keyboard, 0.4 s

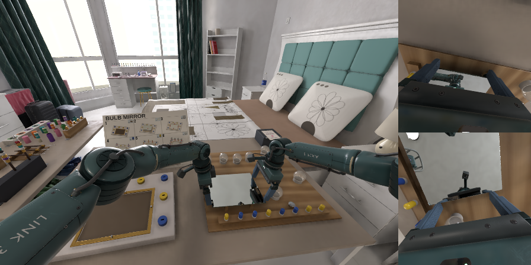R 263 517 455, -16 99 1, -9 -3 100, 110. L 32 517 435, 15 99 2, -10 -1 100, 110. Base. Head -6 29. Camera 1354, 0 49 87, 100 0 0

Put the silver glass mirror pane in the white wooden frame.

R> a1 r20 s1 L> r21 s1
